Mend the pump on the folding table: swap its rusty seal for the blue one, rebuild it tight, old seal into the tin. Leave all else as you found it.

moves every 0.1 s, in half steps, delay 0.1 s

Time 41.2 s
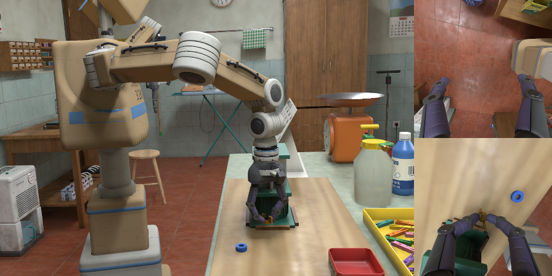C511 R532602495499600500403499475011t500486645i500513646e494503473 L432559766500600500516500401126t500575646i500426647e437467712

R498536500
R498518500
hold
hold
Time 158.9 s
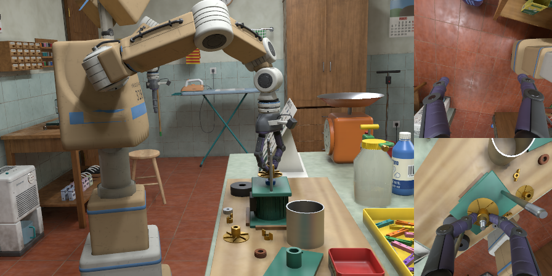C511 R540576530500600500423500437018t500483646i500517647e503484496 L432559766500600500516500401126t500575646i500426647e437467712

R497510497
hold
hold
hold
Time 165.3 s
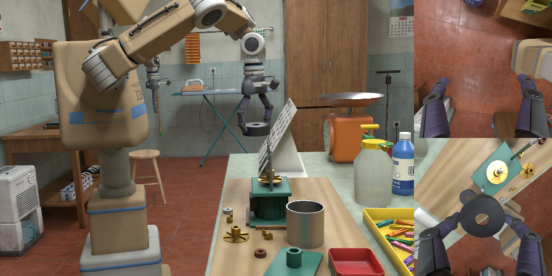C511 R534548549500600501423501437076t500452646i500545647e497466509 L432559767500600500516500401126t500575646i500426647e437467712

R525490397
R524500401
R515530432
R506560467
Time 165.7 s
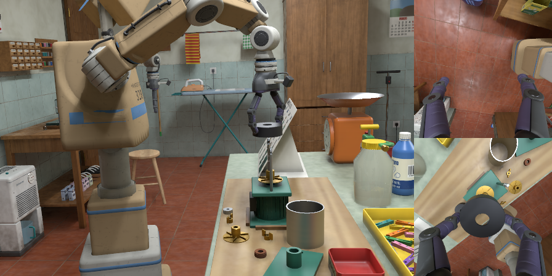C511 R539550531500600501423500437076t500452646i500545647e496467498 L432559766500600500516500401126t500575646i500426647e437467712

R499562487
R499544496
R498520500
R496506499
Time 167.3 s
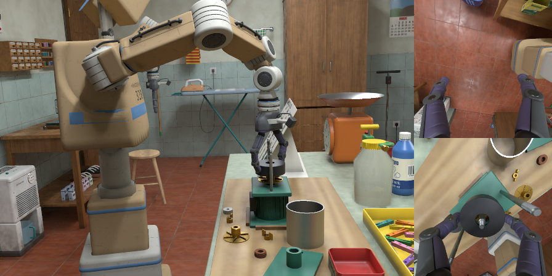C511 R540576530500600500423500437076t500452646i500545647e502483496 L432559766500600500516500401126t500575646i500426647e437467712

R499534498e510538500
R497524497
hold
R497502497
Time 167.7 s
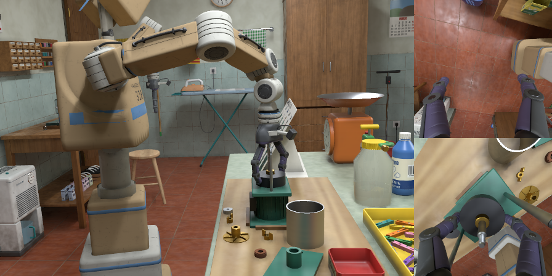C511 R540582530500600500423500437076t500452646i500545647e503488496 L432559766500600500516500401126t500575646i500426647e437467712

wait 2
Rt500506500i500491500
R499496498t500501500i500500501
R499494498t500498500i500502500
R499490498t500496500i500504500
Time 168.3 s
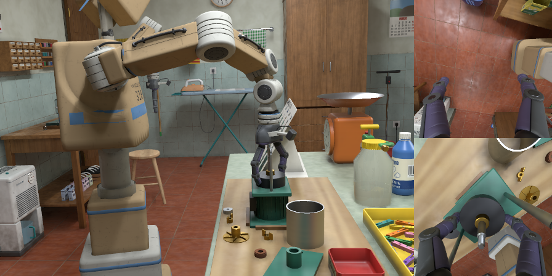C511 R540582530500600500423500437080t500451646i500547647e503488496 L432559766500600500516500401126t500575646i500426647e437467712

R499478498t500492500i500508499
R496464499t500494500
R496442499t500497500
R497424497
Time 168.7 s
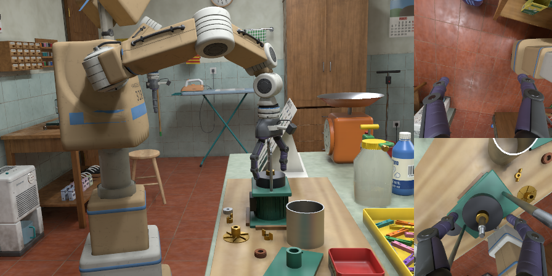C511 R539575530500600500423500437094t500444646i500554647e502484495 L432559766500600500516500401126t500575646i500426647e437467712

R499412496
R492418492500502500500t500510500i500494500
R474430471500510500500t500515500i500487500e472452479
R451446447500518502500i500487500e460456451
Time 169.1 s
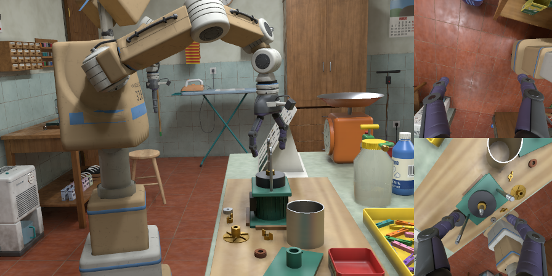C511 R538559528501600500421501439079t500453646i500549646e498474492 L432559767500600500516500401126t500575646i500426647e437467712

R435460428500522502500t500505500i500488500e453470431
R430470423500524502500t500502500i500488500e446480425
R429488421500526502500t500503500i500488500e444488427
R433510428500524502500t500508500i500488500
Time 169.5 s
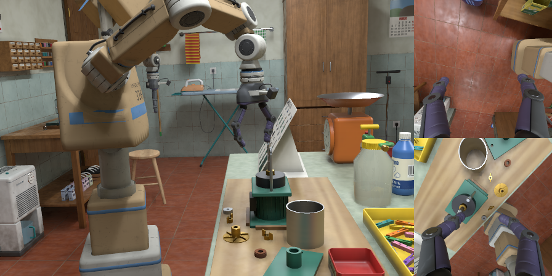C511 R524553513501600500412501453058t500459646i500534646e486469476 L431559766500600500516500401126t500575646i500426647e437467712

R449548446500518502500t500512500i500495500
R468582463500512502500t500512500i500495500
R476600471500510502500t500502499i500494499
R478602474500508500500t500504500i500497500
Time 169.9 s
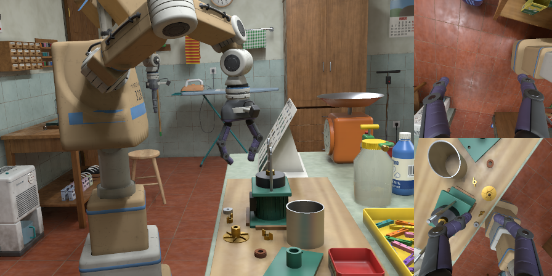C511 R517567504500600500407500462038t500471646i500526646e483478467 L432559766500600500516500401126t500575646i500426647e437467712

R475604475500508500500t500505499i500495499e508570477
R479600478500506498500t500503500i500501500e505576479
R485592484500504498500e507576487
R492588492i500502501e510572494
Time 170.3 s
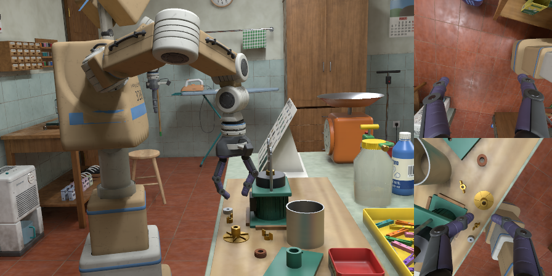C511 R513588500500600500406500466034t500474646i500524646e485492463 L432559766500600500516500401126t500575646i500426647e437467712

R497568497e509556498
R499542498
R498520500
hold
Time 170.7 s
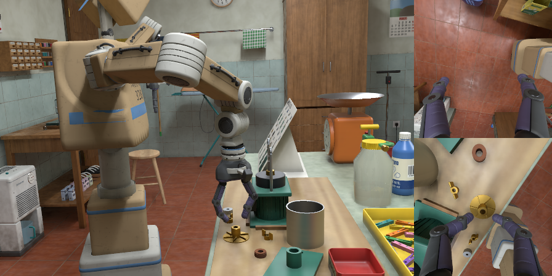C511 R513599500500600500406500467035t500474646i500525647e486501463 L432559766500600500516500401126t500575646i500426647e437467712

hold
hold
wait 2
R500514498
R500528498t500504500i500495500
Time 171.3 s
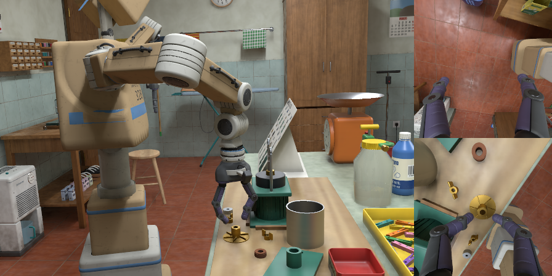C511 R513599500500600500406500467035t500474646i500525647e486501463 L432559766500600500516500401126t500575646i500426647e437467712

R499536498
R499530498t500504500i500494500
R499518498t500504500i500494500
Rt500504500i500495500
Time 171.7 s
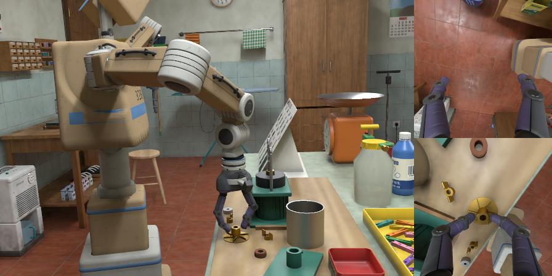C511 R513606500500600500406500467025t500478646i500520647e487504465 L432559766500600500516500401126t500575646i500426647e437467712

Rt500504500i500494500
R498498500t500499500i500498499
Rt500504498i500491496
Rt500510496i500485493
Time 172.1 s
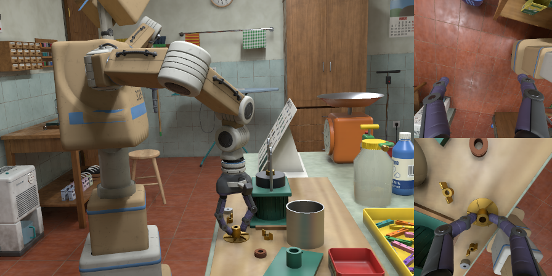C511 R513606500500600500406500467019t500480646i500516646e487504465 L432559766500600500516500401126t500575646i500426647e437467712

R498498500t500514495i500481492
hold
R498498500
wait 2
R498494500
R498490500
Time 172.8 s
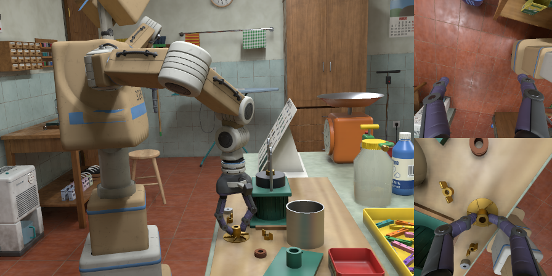C511 R513606500500600500406500467018t500482645i500516646e488504465 L432559766500600500516500401126t500575646i500426647e437467712

R498476500
R500460500
R505434503
R510412509500496500500
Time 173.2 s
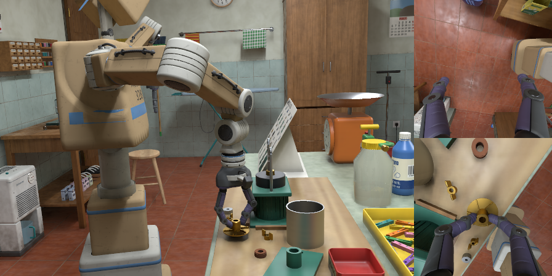C511 R513599501500600500406500467018t500482645i500516646e486501463 L432559766500600500516500401126t500575646i500426647e437467712

R516398518500494500500
R520392526500492502500e511440521
R524392529500490502500e513428530
R528388529500490502500e510418535
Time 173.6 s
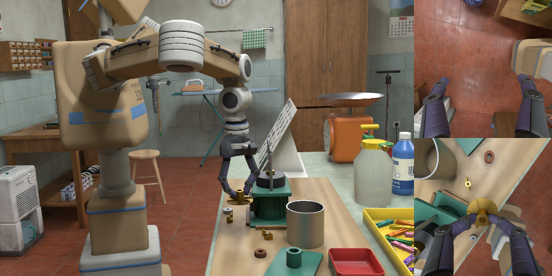C511 R518577506501600500408501461018t500482645i500516646e487489466 L432559766500600500516500401126t500575646i500426647e437467712

R526394529500490502500e506418541
R529394532500488500500e504414550
R533398535500488500500e504420559
R538406540500486500500e506428567
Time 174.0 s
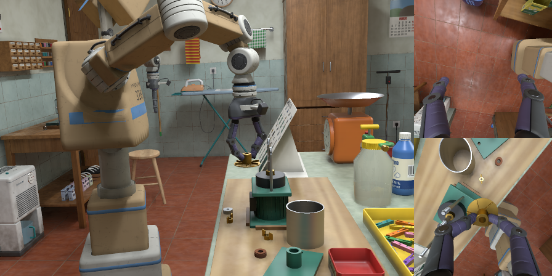C511 R524556513500600500411500454018t500482645i500516646e487472475 L432559766500600500516500401126t500575646i500426647e437467712

R550434556500480500500e522448586
R563468569500476500500e537474600
R558520564500478500500e547512584
R544556548500482500500e545538558
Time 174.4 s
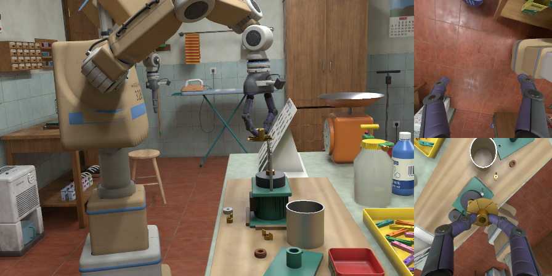C511 R536549525500600500419499441018t500482645i500516646e493466493 L432559767500600500516500401126t500575646i500426647e437467712

R526560527502488499500
R513542514
R505520505500498498500
hold
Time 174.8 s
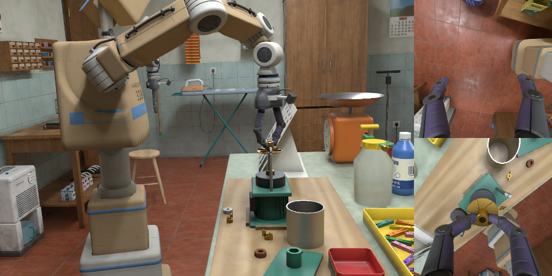C511 R540559530500600500422500437018t500482645i500516646e498472497 L432558766500600500516500401126t500575646i500426647e437467712

hold
hold
hold
hold
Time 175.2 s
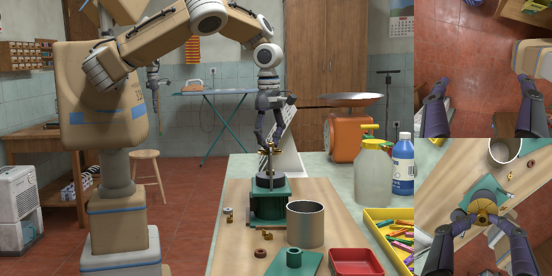C511 R540559530500600500422500437018t500482645i500516646e498472498 L432559766500600500516500401126t500575646i500426647e437467712

hold
R497496495
hold
hold
R497498497
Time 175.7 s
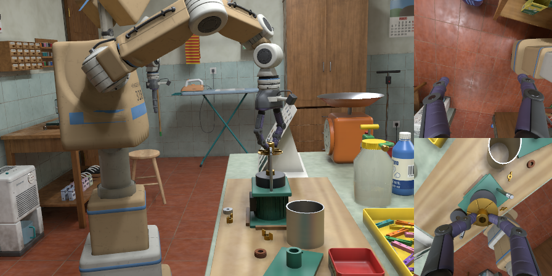C511 R540559530500600500422500437018t500482645i500516646e498472497 L432559766500600500516500401126t500575646i500426647e437467712

hold
R497502497i500483494
R497508497
R497512497
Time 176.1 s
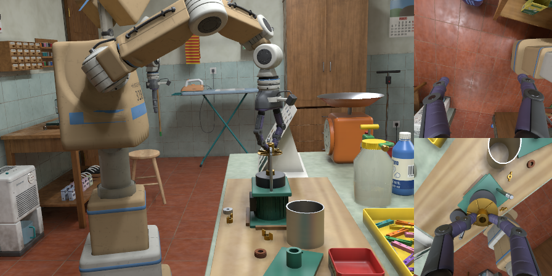C511 R540560530500600500422500437018t500482645i500516646e499473497 L432559766500600500516500401126t500575646i500426647e437467712

R497514497
R497520497
R497524497
R497528497
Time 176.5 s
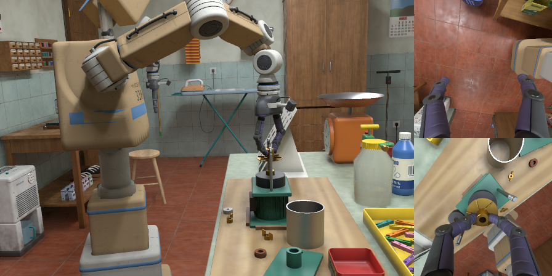C511 R539565530500600500422500437018t500482645i500516647e500475497 L432559766500600500516500401126t500575646i500426647e437467712

R499530498
R499528498
R499522498
R497512497
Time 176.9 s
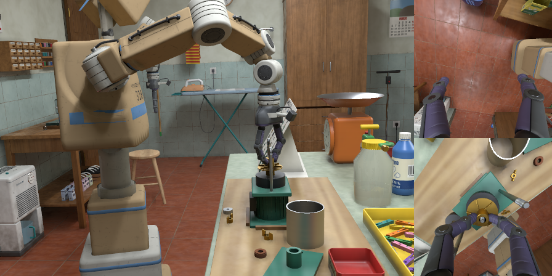C511 R540571530500600500422500437018t500482645i500516647e501479497 L432559766500600500516500401126t500575646i500426647e437467712

R497504497
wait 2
Rt500506498i500491497
Rt500501500i500500501
R499494498t500498500i500502500
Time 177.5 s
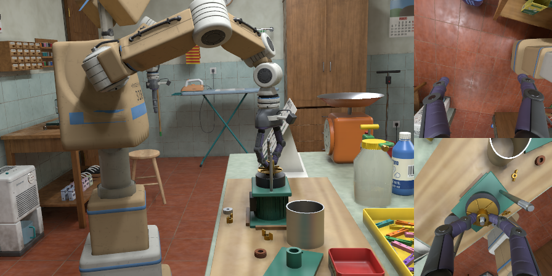C511 R540571530500600500422500437019t500481646i500517647e501479496 L432559766500600500516500401126t500575646i500426647e437467712

R499490498t500496500i500504500
R498476500t500493500i500509499
R498460500t500498500i500503500
R499438504t500489500i500512500
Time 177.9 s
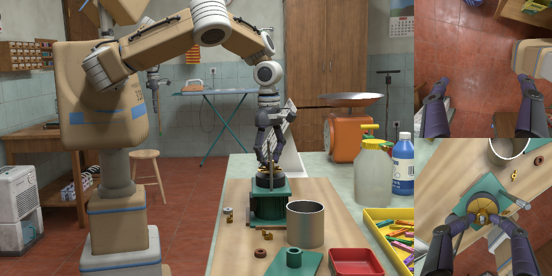C511 R540568530500600500422500437030t500475646i500523647e500477496 L432559766500600500516500401126t500575646i500426647e437467712

R500422516t500478500i500521500
R503426548t500470500i500530500
R508440578t500479500
R511466597
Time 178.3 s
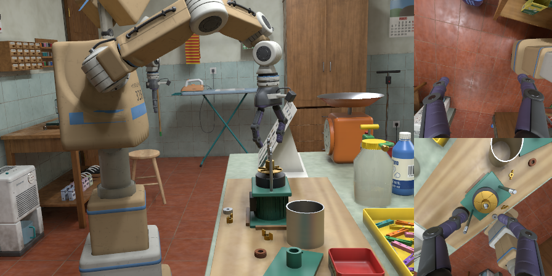C511 R540554537500600500422500437080t500450646i500546648e499470505 L431559766500600500516500401126t500575646i500426647e437467712

R513494600i500505499
R509540580
R504580552
R503606538
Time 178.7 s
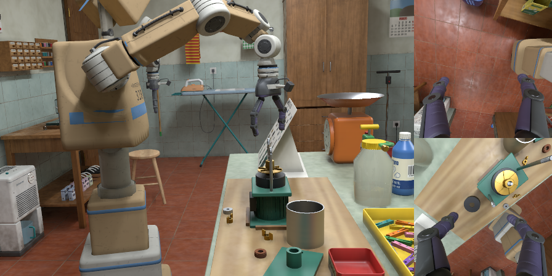C511 R543557555499600499422499437093t500444646i500555647e502476521 L432559767500600500516500401126t500575646i500426647e437467712

R504610534
R502606533
R502608533
R503602532
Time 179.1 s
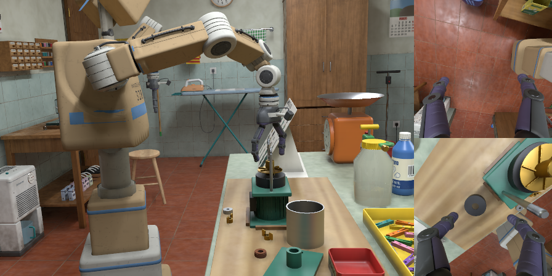C511 R544579563499600499422499437094t500444646i500555647e505491530 L432559766500600500516500401126t500575646i500426647e437467712

R503594530
R501572523
R501548515
R499522504
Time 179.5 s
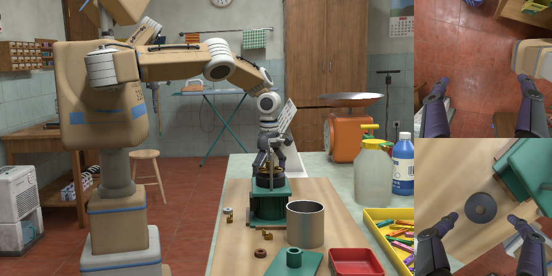C511 R545597569499600500422499437094t500444646i500555647e504504539 L432559767500600500516500401126t500575646i500426647e437467712

R498506500e496516507
Re497510503
R497498495
hold
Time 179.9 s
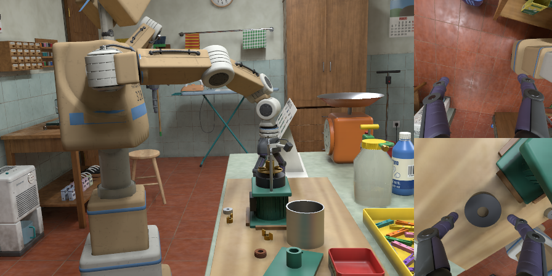C511 R545599570500600500422500437094t500444646i500555647e504506539 L432559766500600500516500401126t500575646i500426647e437467712

R497500497
R497508497
R497516497
R497524495
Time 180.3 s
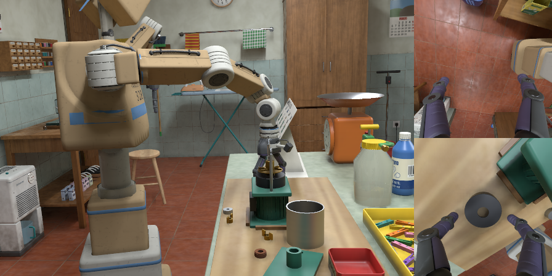C511 R545600570500600500422500437094t500444646i500555647e504507540 L432559767500600500516500401126t500575646i500426647e437467712

R497528497t500508500i500495500
R497526497
R497520497t500505500i500495500
R497510497i500495500
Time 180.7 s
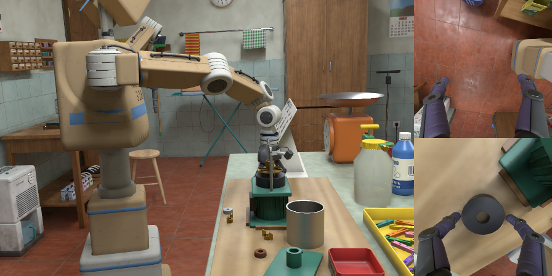C511 R545606570500600500422499437083t500451646i500551647e503512542 L432559767500600500516500401126t500575646i500426647e437467712

Ri500495500
Rt500501500i500495500
Rt500503500i500501500
Ri500494500
Rt500507500i500487500
Rt500510500i500480499
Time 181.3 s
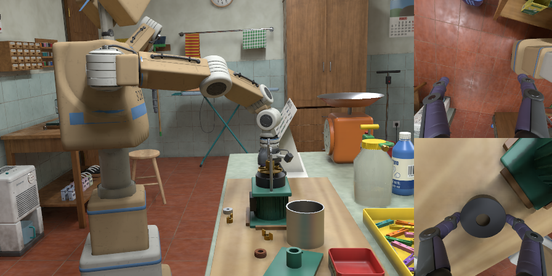C511 R545607570500600500422500437077t500452646i500545647e502512542 L432559767500600500516500401126t500575646i500426647e437467712

R495496497i500482499
Rt500513499i500482498
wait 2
R497494497
R497488497
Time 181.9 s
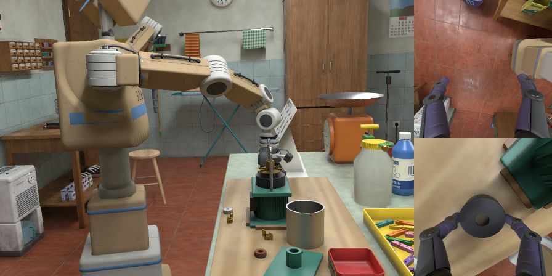C511 R545607570500600500422500437077t500452646i500545647e503512542 L432559767500600500516500401126t500575646i500426647e437467712

R495474495
R495456495
R495430488
R494408482
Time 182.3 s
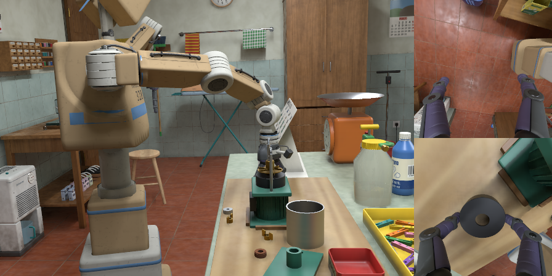C511 R545599569500600500422500437077t500452646i500545647e504505538 L432559767500600500516500401126t500575646i500426647e437467712

R494394476
R492388473
R493384471
R491386471
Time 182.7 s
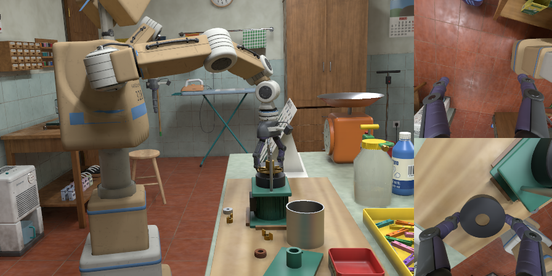C511 R544580565501600500422501437077t500452646i500545647e505489529 L432559766500600500516500401126t500575646i500426647e437467712

R491386469
R491386469e477426486
R492392465e472428489
R491402454e471432485
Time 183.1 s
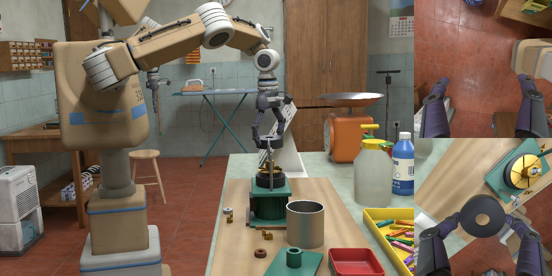C511 R544557560501600500423501437077t500452646i500545647e501473524 L432559767500600500516500401126t500575646i500426647e437467712

R488436425e477448451
R484472397
R482496382
R482506389
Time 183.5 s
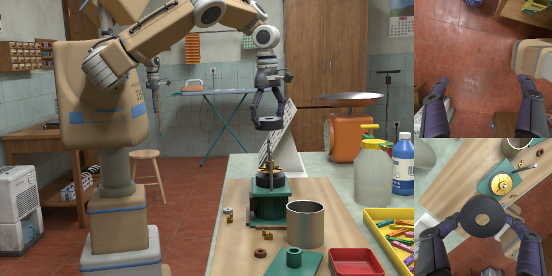C511 R541546544500600500422500437077t500452646i500545647e497466507 L432559767500600500516500401126t500575646i500426647e437467712

R486534422
R492562459
R496564484500500500500
R498548493
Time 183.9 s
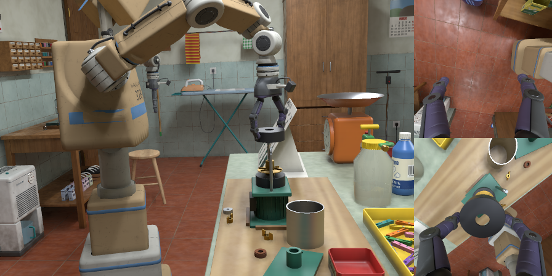C511 R539555530500600500422500437077t500452646i500545647e498471497 L431559766500600500516500401126t500575646i500426647e437467712

R497524495
hold
hold
hold
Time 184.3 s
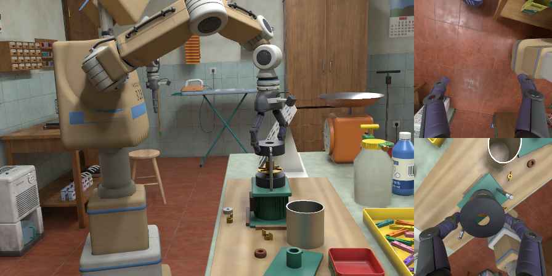C511 R539560530500600500422500437077t500452646i500545647e498472496 L432559766500600500516500401126t500575646i500426647e437467712

hold
hold
R498498500
R500498500
hold
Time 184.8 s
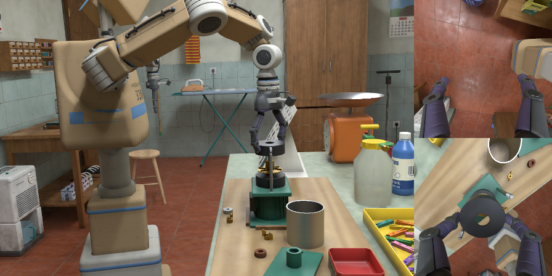C511 R540560530500600500422500437077t500452646i500545647e498472497 L432559766500600500516500401126t500575646i500426647e437467712

hold
hold
R497506497
R495512495
R495518495
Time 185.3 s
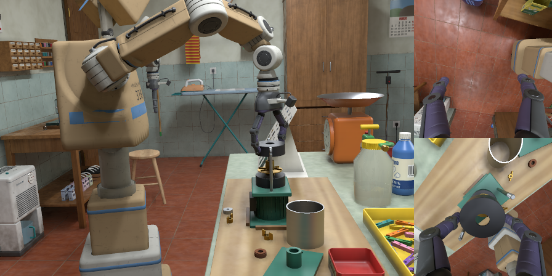C511 R540561530500600500423500437077t500452646i500545647e499473497 L432559766500600500516500401126t500575646i500426647e437467712

R497520497
R497528497
R499536498
R499542498
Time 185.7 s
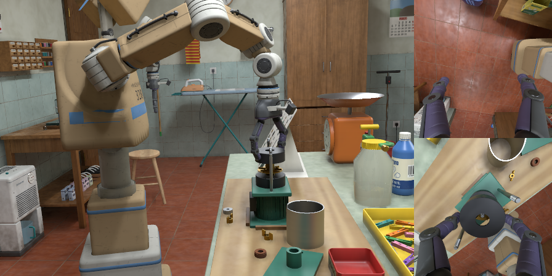C511 R539567530500600500422500437077t500452646i500545647e500477496 L432559767500600500516500401126t500575646i500426647e437467712

R499540498
R497532497
R497524497e508526500
hold
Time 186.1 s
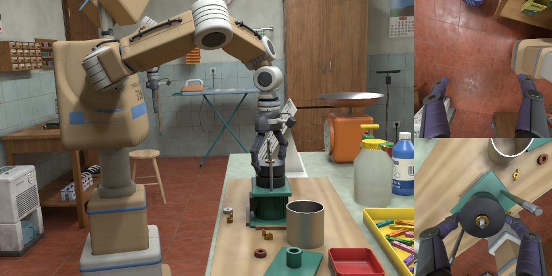C511 R539575530500600500422500437077t500452646i500545647e502482496 L432559766500600500516500401126t500575646i500426647e437467712

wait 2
R499498498
Rt500509500i500486499
Rt500503500i500495500
R499496498t500499500i500501500
R499494498t500497500i500503500
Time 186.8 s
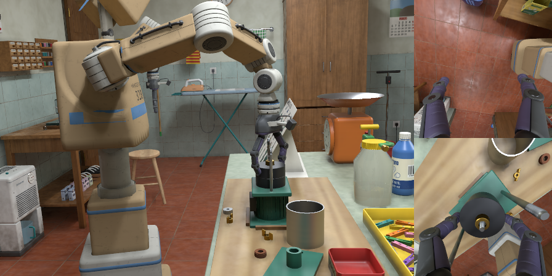C511 R539575530500600500422500437078t500451646i500546647e502482496 L432559766500600500516500401126t500575646i500426647e437467712

R497490497t500495500i500505500
R496478499t500492500i500509500
R496462499t500495500i500507500
R496442499t500498500i500504500
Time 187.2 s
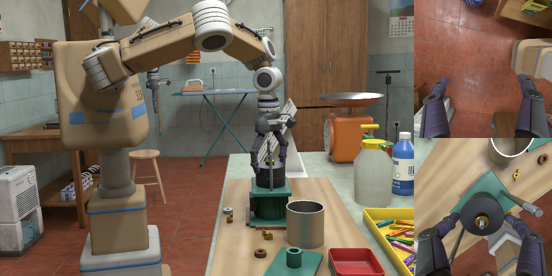C511 R539572530500600500422500437092t500444646i500553647e501480495 L432559766500600500516500401126t500575646i500426647e437467712

R492426500500502500500t500511500i500494500
R475418508500510500500t500516500i500489500
R454422518500518502500t500512500i500489500e477450503
R432442526500528502500i500489500e475452500
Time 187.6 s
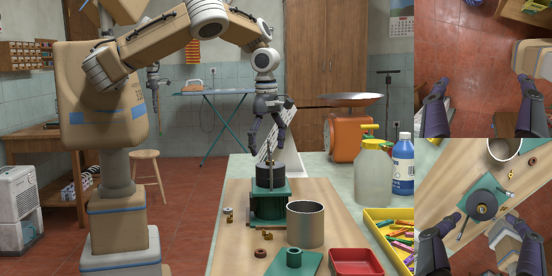C511 R536557531501600501420501440075t500456646i500547647e497471494 L432559766500600500516500401126t500575646i500426647e437467712

R420474532500532502500i500488500
R425522529500530502500t500502500i500488500
R436564525500526502500t500507500i500488500
R443586523501524502500t500511500i500495500
